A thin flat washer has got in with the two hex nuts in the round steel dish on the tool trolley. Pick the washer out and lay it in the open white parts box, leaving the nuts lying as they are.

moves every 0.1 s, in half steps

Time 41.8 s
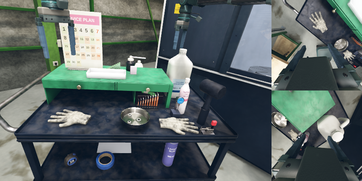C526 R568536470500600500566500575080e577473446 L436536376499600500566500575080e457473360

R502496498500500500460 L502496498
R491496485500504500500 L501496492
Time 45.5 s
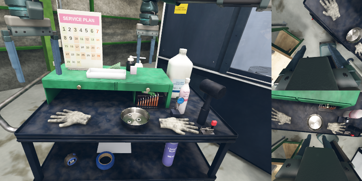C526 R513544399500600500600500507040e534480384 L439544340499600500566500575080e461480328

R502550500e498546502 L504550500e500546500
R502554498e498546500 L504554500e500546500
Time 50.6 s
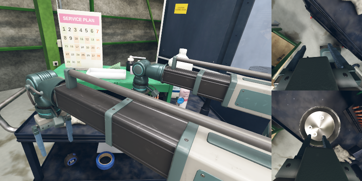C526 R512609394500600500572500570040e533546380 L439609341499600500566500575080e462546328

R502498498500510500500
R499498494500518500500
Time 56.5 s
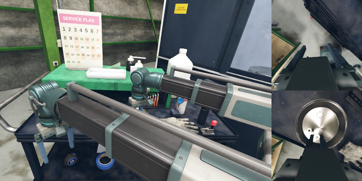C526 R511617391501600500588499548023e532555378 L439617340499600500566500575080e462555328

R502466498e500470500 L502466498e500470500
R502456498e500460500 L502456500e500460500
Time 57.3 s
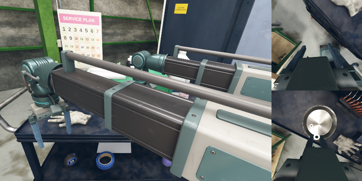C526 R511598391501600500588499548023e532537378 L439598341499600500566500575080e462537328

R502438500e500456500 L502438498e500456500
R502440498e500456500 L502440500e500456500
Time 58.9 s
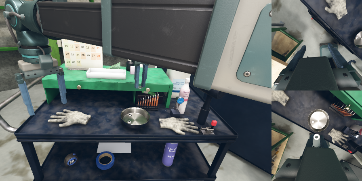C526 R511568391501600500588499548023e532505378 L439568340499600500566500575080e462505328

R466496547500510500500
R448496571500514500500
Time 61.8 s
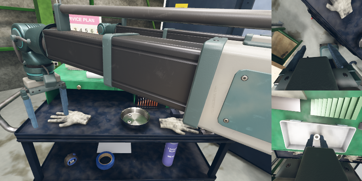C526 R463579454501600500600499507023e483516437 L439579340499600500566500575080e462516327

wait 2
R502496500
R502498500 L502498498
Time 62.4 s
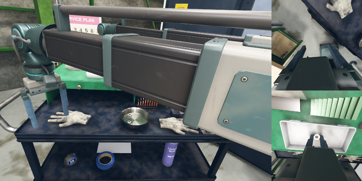C526 R463579454501600500600499507023e483516437 L439579340499600500566500575080e462516327

L502500500
L502498500
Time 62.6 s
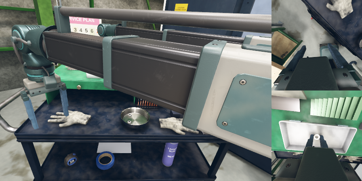C526 R463580454501600500600499507023e483517437 L439580340499600500566500575080e462517327

R502496498
hold
hold
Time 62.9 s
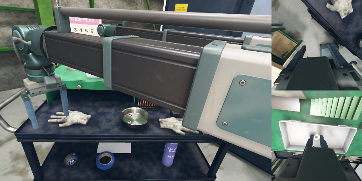C526 R463580454501600500600499507023e483517437 L439580341499600500566500575080e462517327

hold
R502496500500500500513
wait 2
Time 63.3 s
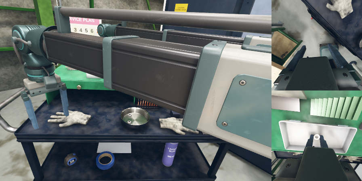C526 R463580454501600500600499507023e483517437 L439580341499600500566500575080e462517327

hold
hold
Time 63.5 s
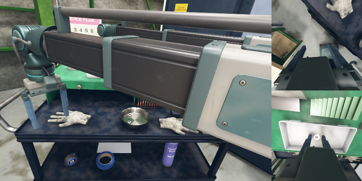C526 R463580454501600500600499507036e483517437 L439580341499600500566500575080e462517327

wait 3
R502492498 L502494498
R502482498e498488500 L502484498e498488500
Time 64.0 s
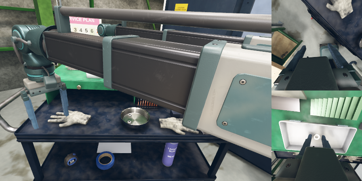C526 R463580454501600500600499507036e483517437 L439580340499600500566500575080e462517327

R502466498e498472502 L502468500e498472502
R502450500e498460502 L502452500e498460502
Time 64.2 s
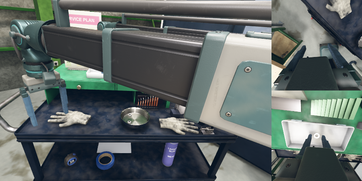C526 R463576454501600500600499507036e483514437 L439576341499600500566500575080e462514327

R502440500e498454502 L502440500e498454502
R502436500e498454502 L502436498e498454500
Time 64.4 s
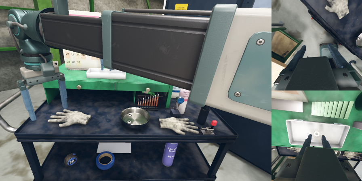C526 R463572454501600500600499507036e483509437 L439572341499600500566500575080e462509327

R502438498e498454502 L502438498e498454500
R502436498e498456502 L502438498e498456502
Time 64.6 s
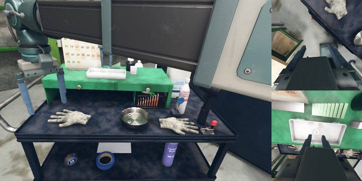C526 R463566454501600500600499507036e483504437 L439566340499600500566500575080e462504327

R502438498e498456502 L502438500e498456502
R502444500e498456502 L502444500e498456502
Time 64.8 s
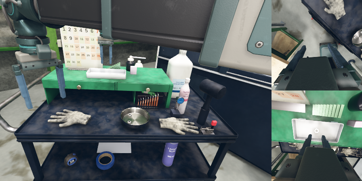C526 R463561454501600500600499507036e483499437 L439561340499600500566500575080e462499327

R502458500e498464502 L502460500e498464502
hold
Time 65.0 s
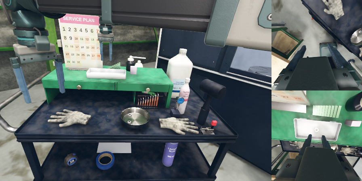C526 R463557454501600500600499507036e483495437 L439557340499600500566500575080e462495327

hold
hold
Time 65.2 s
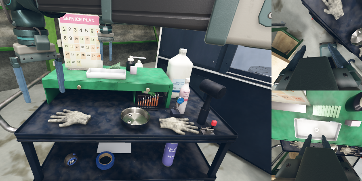C526 R463557454501600500600499507036e483494437 L439557341499600500566500575080e462494327

hold
hold
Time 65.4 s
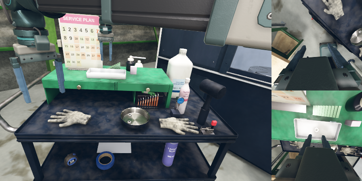C526 R463558454501600500600499507036e483495437 L439558341499600500566500575080e462495327

hold
hold
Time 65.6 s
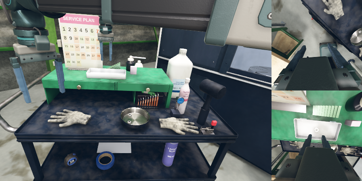C526 R463558454501600500600499507036e483495437 L439558341499600500566500575080e462495327

hold
hold
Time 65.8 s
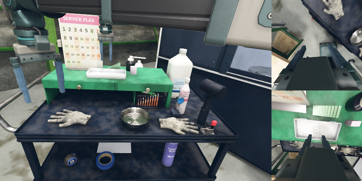C526 R463558454501600500600499507036e483495437 L439558341499600500566500575080e462495327

hold
hold
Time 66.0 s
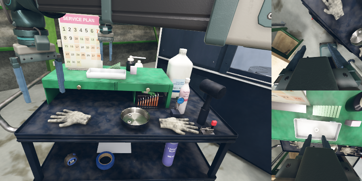C526 R463558454501600500600499507036e483495437 L439558341499600500566500575080e462495327

done
